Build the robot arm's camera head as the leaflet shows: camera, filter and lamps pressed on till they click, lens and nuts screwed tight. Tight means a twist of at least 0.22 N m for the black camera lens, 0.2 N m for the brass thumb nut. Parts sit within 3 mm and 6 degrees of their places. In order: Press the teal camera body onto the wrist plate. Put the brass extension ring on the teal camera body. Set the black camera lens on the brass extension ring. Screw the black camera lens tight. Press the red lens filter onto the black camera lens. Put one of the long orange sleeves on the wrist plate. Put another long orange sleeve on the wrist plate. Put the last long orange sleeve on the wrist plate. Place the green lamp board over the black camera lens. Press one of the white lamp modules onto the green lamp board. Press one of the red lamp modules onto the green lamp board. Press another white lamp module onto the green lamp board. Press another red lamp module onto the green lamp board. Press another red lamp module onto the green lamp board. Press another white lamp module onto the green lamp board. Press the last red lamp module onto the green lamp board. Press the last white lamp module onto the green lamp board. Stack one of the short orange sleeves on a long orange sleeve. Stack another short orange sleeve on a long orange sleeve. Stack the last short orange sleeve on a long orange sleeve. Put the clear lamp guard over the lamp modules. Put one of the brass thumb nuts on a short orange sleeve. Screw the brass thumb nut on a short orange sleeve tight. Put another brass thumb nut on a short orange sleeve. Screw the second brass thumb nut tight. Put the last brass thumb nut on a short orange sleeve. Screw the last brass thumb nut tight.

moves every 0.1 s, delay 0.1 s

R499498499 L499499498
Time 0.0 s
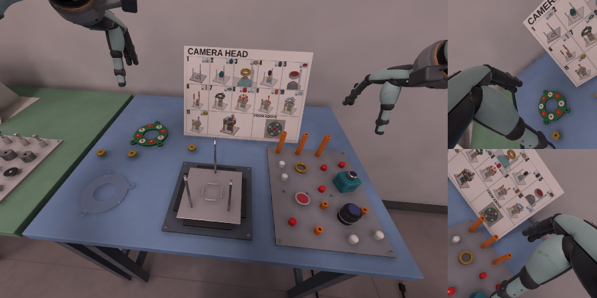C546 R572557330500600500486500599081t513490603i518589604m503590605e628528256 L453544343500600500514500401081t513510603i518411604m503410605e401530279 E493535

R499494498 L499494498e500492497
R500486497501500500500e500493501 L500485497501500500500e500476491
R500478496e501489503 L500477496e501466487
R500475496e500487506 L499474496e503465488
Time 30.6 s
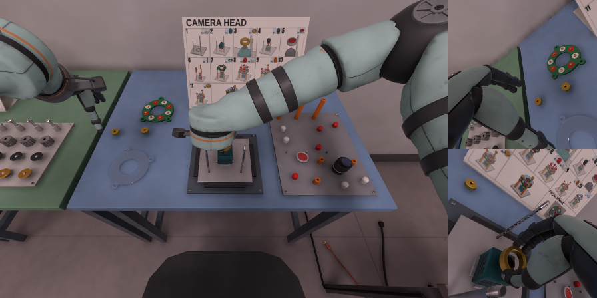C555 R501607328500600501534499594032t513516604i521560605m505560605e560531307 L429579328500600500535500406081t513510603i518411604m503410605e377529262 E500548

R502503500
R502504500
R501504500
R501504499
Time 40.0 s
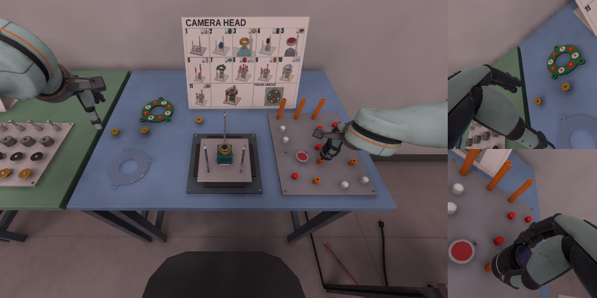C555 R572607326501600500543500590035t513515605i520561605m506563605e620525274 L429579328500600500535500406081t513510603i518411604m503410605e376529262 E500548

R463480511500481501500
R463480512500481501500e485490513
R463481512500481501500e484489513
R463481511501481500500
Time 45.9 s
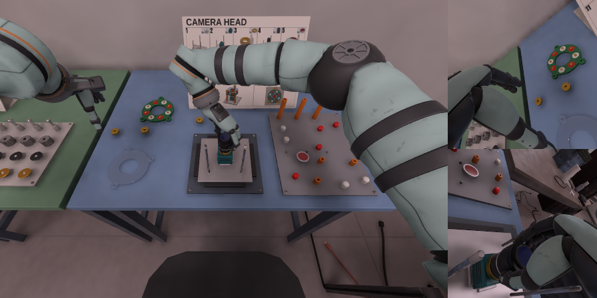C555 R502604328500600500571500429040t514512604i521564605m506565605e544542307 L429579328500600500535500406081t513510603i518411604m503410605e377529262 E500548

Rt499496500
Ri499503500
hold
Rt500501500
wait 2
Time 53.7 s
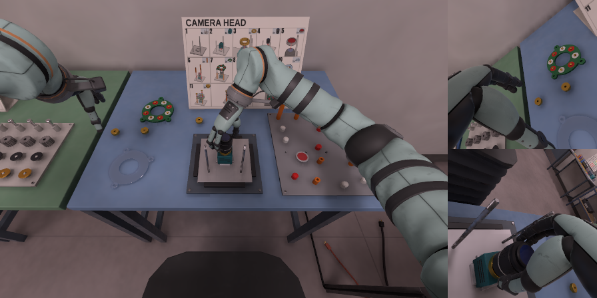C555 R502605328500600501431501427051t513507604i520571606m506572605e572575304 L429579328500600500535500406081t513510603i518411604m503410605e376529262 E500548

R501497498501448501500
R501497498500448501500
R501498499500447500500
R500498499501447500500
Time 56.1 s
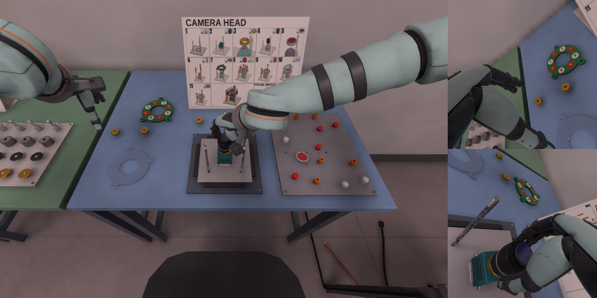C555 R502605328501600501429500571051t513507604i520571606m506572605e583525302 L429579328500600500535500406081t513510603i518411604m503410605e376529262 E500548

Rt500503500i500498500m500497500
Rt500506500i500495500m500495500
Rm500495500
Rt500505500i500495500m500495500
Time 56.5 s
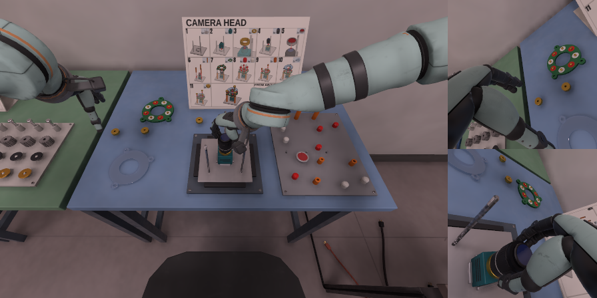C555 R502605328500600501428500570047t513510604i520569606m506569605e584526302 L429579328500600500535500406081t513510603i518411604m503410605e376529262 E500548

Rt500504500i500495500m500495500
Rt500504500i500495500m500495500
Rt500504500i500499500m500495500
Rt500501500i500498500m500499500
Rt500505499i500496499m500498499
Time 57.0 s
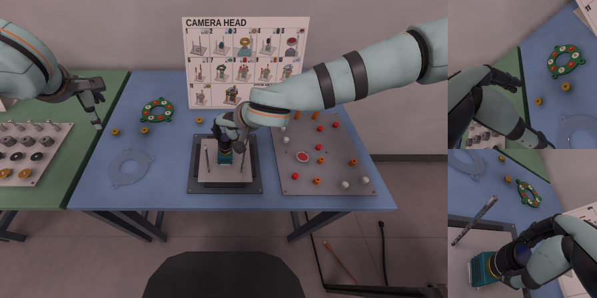C555 R502605328500600500429500570037t513514605i520564606m506563606e584526302 L429579328500600500535500406081t513510603i518411604m503410605e376529262 E500548

Rt501510498i500494499m500496498
R501499498500504500500t501508499i500496499m500497499
R501499498500522500500i499495499m500496499
R501499498500542500500
R500499499500551500500t501508499i499494499m499495499
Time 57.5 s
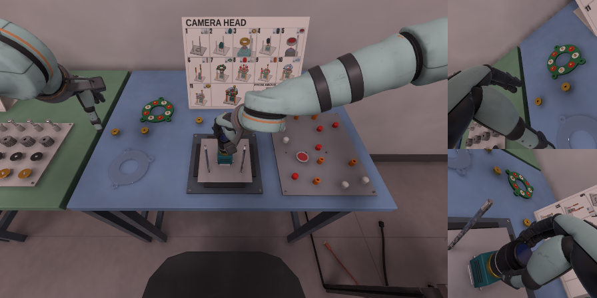C555 R502605328500600500447500585035t512515604i520564605m506563605e582526303 L429579328500600500535500406081t513510603i518411604m503410605e376529262 E500548

R500499499500553500500t501510499i499493499m499494499
R500499499501554499500t502511498
R500499499501553499500
R501499499500553499500
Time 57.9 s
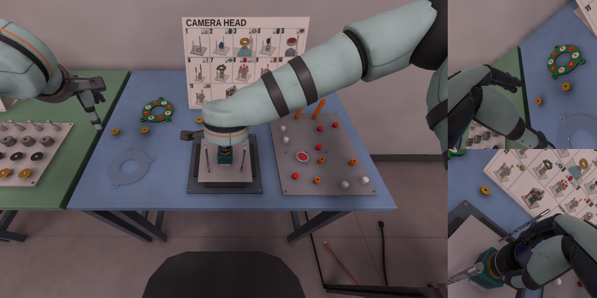C555 R502605328500600499524501597035t512515604i520562605m505562605e565525306 L429579328500600500535500406081t513510603i518411604m503410605e377529262 E500548

R501499499500554499500
R500499499500553499500
R501499499500553500500e474518501
R501499499501553500500
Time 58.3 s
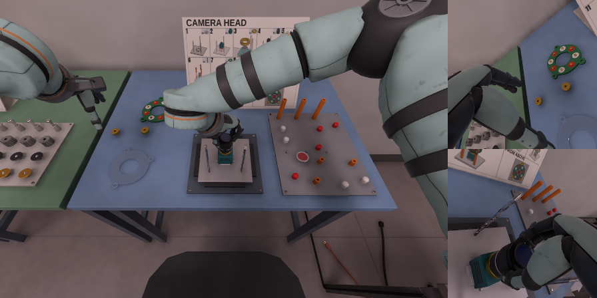C555 R502605328500600499587501550035t512515604i520562605m505562605e549528306 L429579328500600500535500406081t513510603i518411604m503410605e377529262 E500548

R501499499500553499500
R501499499500553500500
R501499499500553500500
R501499499500553500500
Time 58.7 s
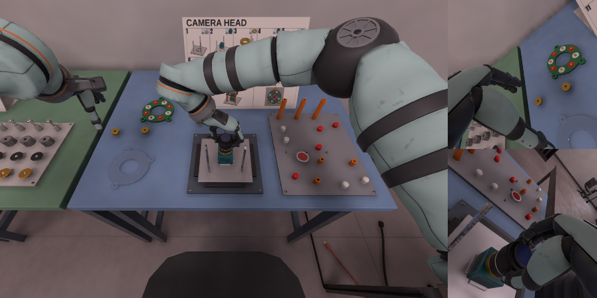C555 R502605328499600499596500472035t512515604i520562605m505562605e542536306 L430579328500600500535500406081t513510603i518411604m503410605e377529262 E500548

R501499499500553500500e509527505
R502499500500553500500
R502499500500553500500
R502499499500553500500
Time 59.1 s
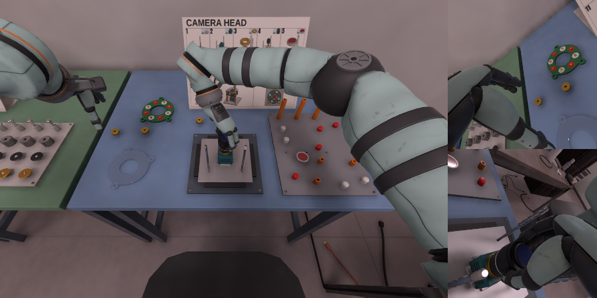C555 R502605328499600500547500412035t512515604i520563605m505562605e546546308 L430579328500600500535500406081t513510603i518411604m503410605e377529262 E500548

R502500499500553500500e537540500
R502500499500553500500
R503499499500554500500
R503499499500554501500
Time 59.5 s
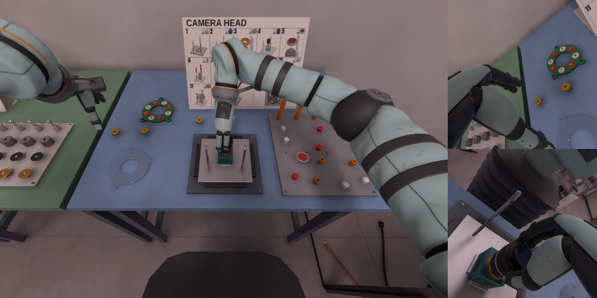C555 R502605328500600501469501405035t512515604i520563605m505562605e562562308 L429579328500600500535500406081t513510603i518411604m503410605e377529262 E500548

R502500499500553501500e531548481
R502500499500554501500t505512498
R503499499500550501500t503509499i499496500m500496499
R503499499499531501500t501503500i500498500m500499500
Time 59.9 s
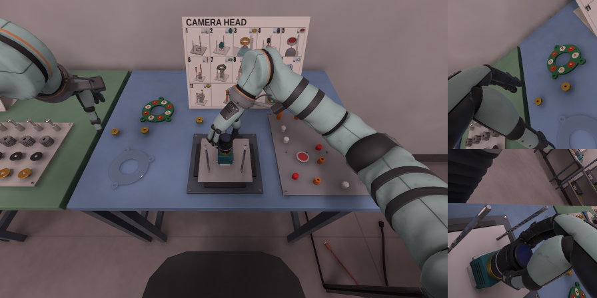C555 R502605328501600501410501456035t512515604i520563605m505562605e576582301 L429579328500600500535500406081t513510603i518411604m503410605e377529262 E500548

R502499499499511501500t500499500i500500499m500499500
Rt500498500i500500499m500501500
Rt500497500i500501500
Rt500497500i500502501m500502500
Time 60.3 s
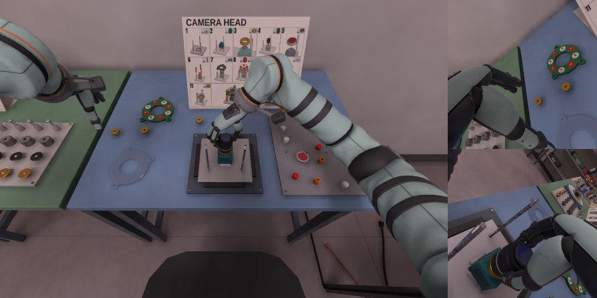C555 R502605328500600500404500473038t511514604i520565605m505564606e579587297 L429579328500600500535500406081t513510603i518411604m503410605e377529262 E500548

Rt501494500i500505500m500506499
Ri500506500m500508499
Rm500506500
Rt501498500i500502500m500502500
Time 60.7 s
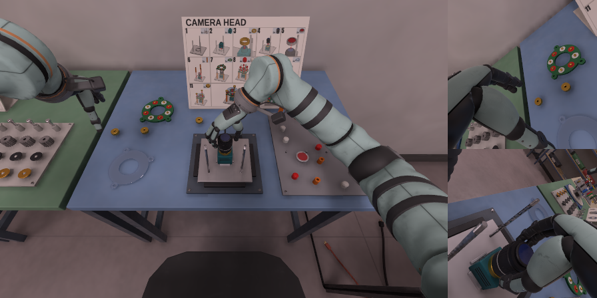C555 R502605328500600500404500473049t512509604i520570605m505571605e579587297 L429579328500600500535500406081t513510603i518411604m503410605e376529262 E500548

hold
hold
R501499499501478500500
R501499499501456500500e482468520
R500498499500448500500
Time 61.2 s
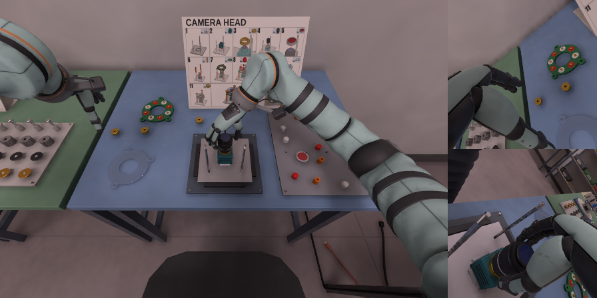C555 R502605328500600501413500451051t512508604i520571605m505572605e578584299 L429579328500600500535500406081t513510603i518411604m503410605e376529262 E500548

R500498499500447500500
R500498499500447500500
R500497499500448500500
R501497499501448500500
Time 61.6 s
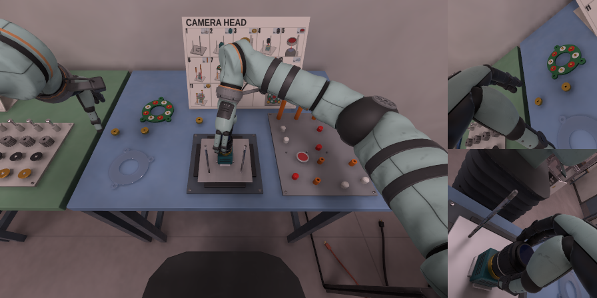C555 R502605328500600500474500403051t512507604i520571605m505572605e565565307 L429579328500600500535500406081t513510603i518411604m503410605e377529262 E500548

R501498498501447500500
R501498498501447500500
R501498499501447500500
R501499499500447500500e475477494
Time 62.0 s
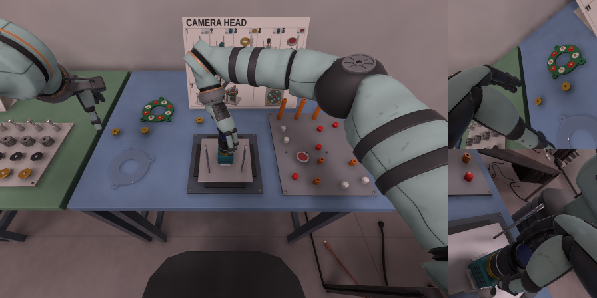C555 R502605328499600500551500414051t512507604i520571605m505572605e549548309 L429579328500600500535500406081t513510603i518411604m503410605e377529262 E500548

R501499498500447500500
R501499498501446500500
R501499498501447500500
R501499498500448500500e505483498
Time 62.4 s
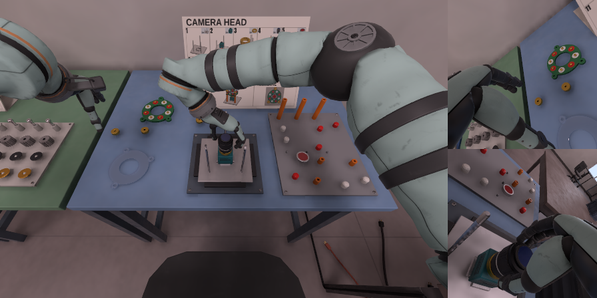C555 R502605328499600499598500478051t512507604i520571605m505572605e542537306 L430579328500600500535500406081t513510603i518411604m503410605e377529262 E500548

R501498499500448500500
R501498499501448500500
R501498499500448500500e523488501
R501498499500448501500
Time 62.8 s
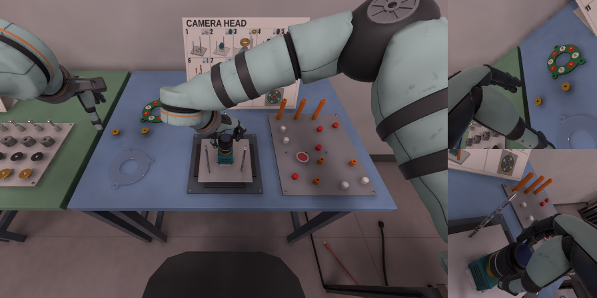C555 R502605328501600500583500555051t512507604i520571605m505572605e547529306 L430579328500600500535500406081t513510603i518411604m503410605e377529262 E500548

R501498499500448501500
R501498499500448500500
R501499498500449500500
R501499498499449501500
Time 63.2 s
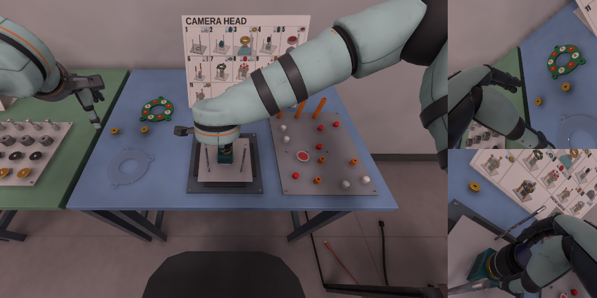C555 R502604328501600500517500598051t512507604i520571605m505572605e560524305 L429578327500600500535500406081t513510603i518411604m503410605e377529262 E500548

R501498499499448501500
R502499500500448501500
R502499501500452501500
R501498501499471502500
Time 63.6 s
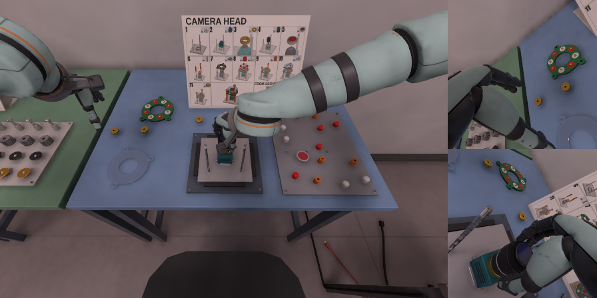C555 R502604327502600501442501581051t512507604i520571605m505572605e579525303 L429578327500600500535500406081t513510603i518411604m503410605e376529262 E500548

R501498501499491502500
hold
Rt500504500i500497500m500497500
Rt500506500i500495500m500495500
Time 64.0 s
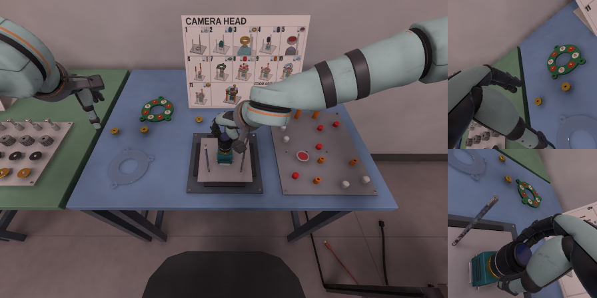C555 R502604328500600500429500570051t512508604i520571605m505572605e584525302 L429578327500600500535500406081t513510603i518411604m503410605e376529262 E500548

R501499499500500500500i500495500
Rt500505500i500495500m500495500
Rt500504500i500495500m501495500
Rt500504500i500495500m501495500
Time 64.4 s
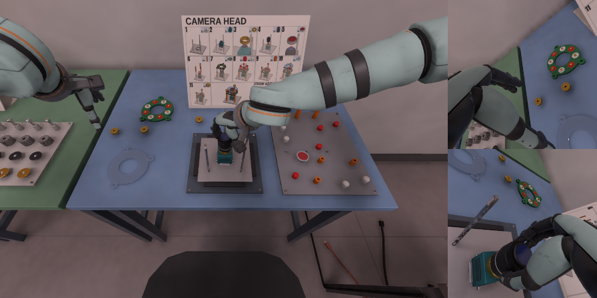C555 R502604328500600500429500570039t512514604i520565605m505566605e584525302 L429578327500600500535500406081t513510603i518411604m503410605e376529262 E500548

Rt500500501i500501500m500495500
Rt500501500i500499500m500499500
Rt501506499i500497499m500498499
Rt501508498i500495499
R501499499500504500500t501506499i500497499
R501499499500522500500t500506499i499496500m500497499
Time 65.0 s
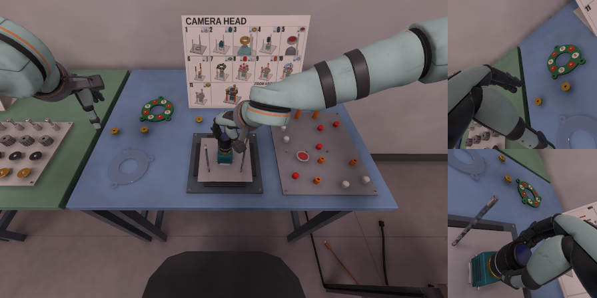C555 R502604328500600500429500570036t513515604i520564605m506563605e584525302 L429578327500600500535500406081t513510603i518411604m503410605e376529262 E500548

R501499499500542500500
R500499499500551500500t501507499
R500499499500553500500t501508499m499496499
R500498499501553499500t502509499i499495499
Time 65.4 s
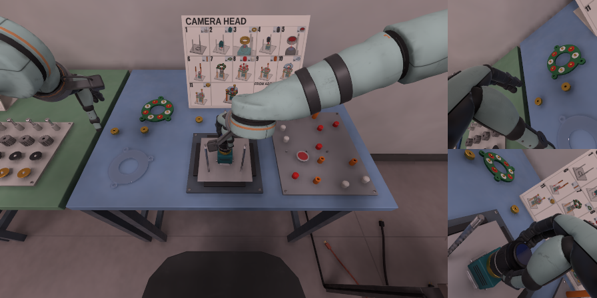C555 R502604328500600499474501597036t512515604i520564605m506563605e575525305 L429578327500600500535500406081t513510603i518411604m503410605e376529262 E500548

R500498499501553499500t502510498
R500499499500554499500
R501499499500554499500
R501498499500553499500
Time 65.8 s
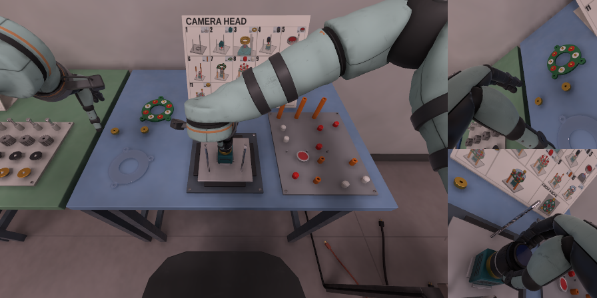C555 R502604328500600499552501585035t511515604i520563605m505562604e556525306 L429578328500600500535500406081t513510603i518411604m503410605e377529262 E500548

R501498499500553500500e474518501
R501499499501553500500
R501499499500553499500
R501499499500553500500
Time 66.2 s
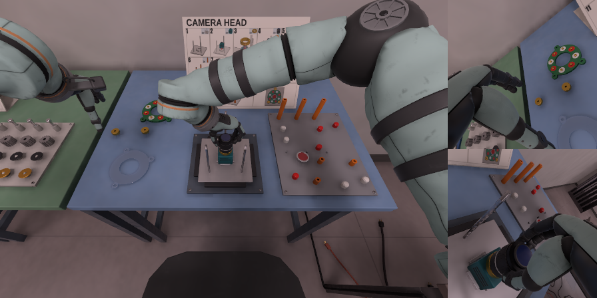C555 R502605328499600500598501522035t511515604i520563605m505562605e545532306 L430579328500600500535500406081t513510603i518411604m503410605e377529262 E500548

R501499499500553500500
R502499499500553500500
R502499499500553500500t504510499e510526505
R502499499500553500500
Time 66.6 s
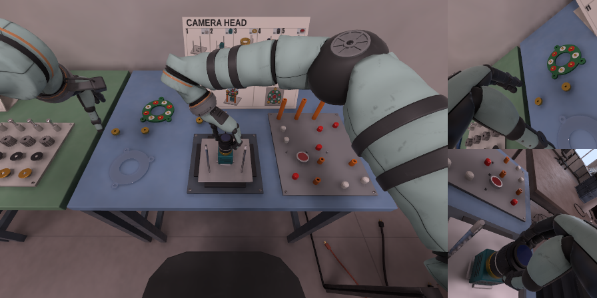C555 R502605328500600500583500445035t511515604i520563605m505562605e543540307 L430579328500600500535500406081t513510603i518411604m503410605e377529262 E500548

R502499499500552500500
R502499499500553500500
R502499499500553500500e537541499
R503499499500553501500
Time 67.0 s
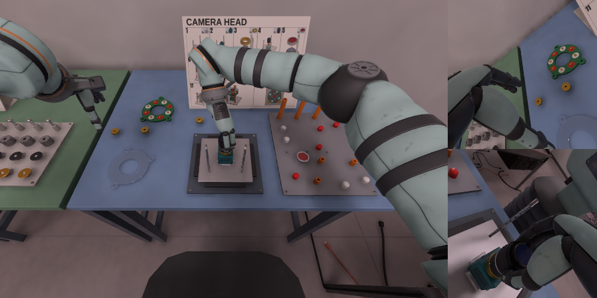C555 R502605328500600501518501402035t512515604i520563605m505562605e554553309 L430579328500600500535500406081t513510603i518411604m503410605e377529262 E500548

R503499499500554501500
R503499499500554501500
R502499499500553501500
R502499499500553501500e524545478
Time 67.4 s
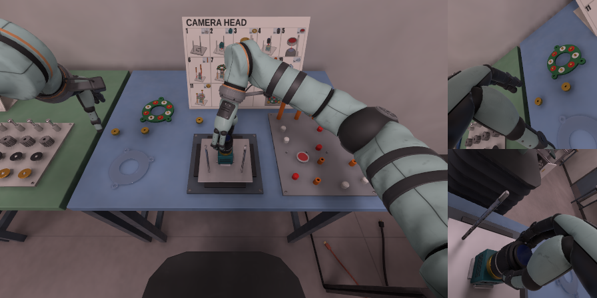C555 R502605328501600501442501419035t512515604i519563605m505563605e570572305 L429579328500600500535500406081t513510603i518411604m503410605e377529262 E500548

R502499499500550501500t502507499i500496500m500497500
R502499499500531501500t501502500i500498500m500499500
R502499498500511501500t500499500i499500500m500500499
Rt500498500i500501500m500501500
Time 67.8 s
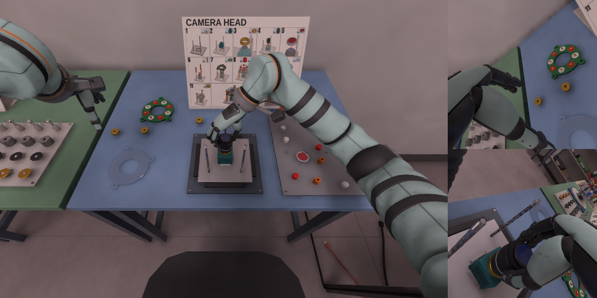C555 R502605328501600501404501472036t511516604i520564605m505564605e578587298 L429579328500600500535500406081t513510603i518411604m503410605e376529262 E500548

Rt500497500i500502500m500501500
Rt500497500i500502500m500502500
Rt501494500i500505500m500505500
Ri500505500m500507500
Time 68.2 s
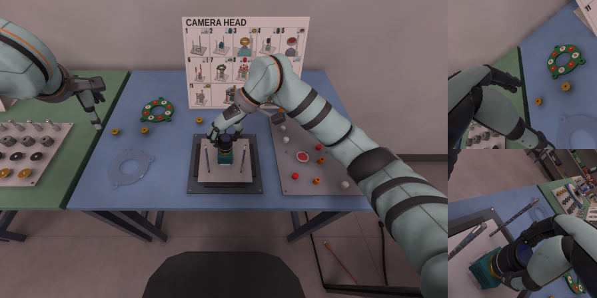C555 R502605328500600501404500473041t511513604i520566605m505566605e578588297 L429579328500600500535500406081t513510603i518411604m503410605e376529262 E500548

Rm501504500
hold
hold
hold
R501499499500478500500
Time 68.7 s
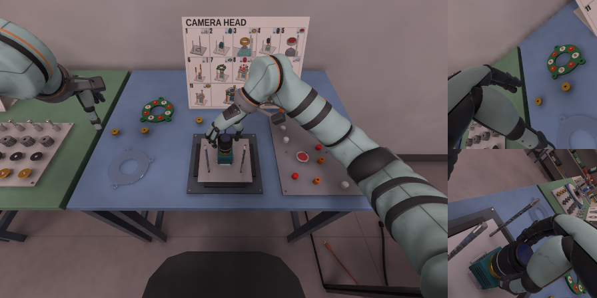C555 R502605328500600501404500473050t512508604i520571605m505571605e578588297 L429579328500600500535500406081t513510603i518411604m503410605e376529262 E500548

R500499499500455500500
R500498500500448500500
R500498499500448500500e469456520
R500498499500447500500
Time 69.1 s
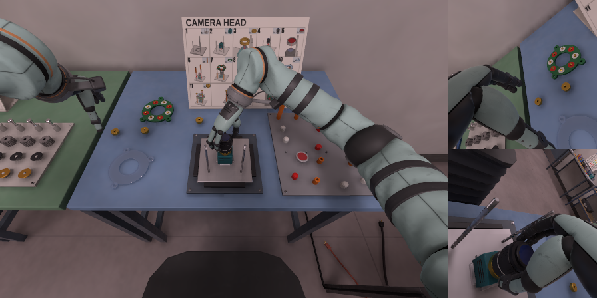C555 R502605328500600501431501428050t512508604i519571605m506571605e572575304 L429579328500600500535500406081t513510603i518411604m503410605e376529262 E500548

R500497499500447500500
R501497499500448500500
R501498498501447500500
R501498499501447500500
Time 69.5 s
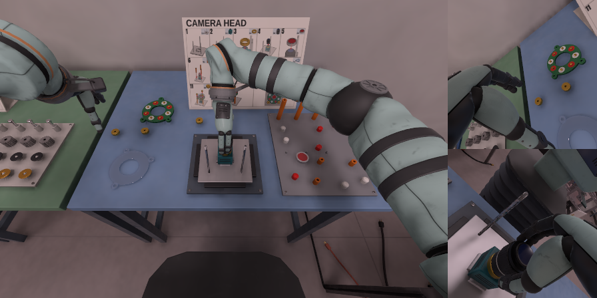C555 R502606328500600500504500400050t512508604i519571605m506571605e556556309 L429579328500600500535500406081t513510603i518411604m503410605e377529262 E500548

R501498499501447500500
R501498498501447500500e476476495
R501499498501447499500
R501499498501447499500
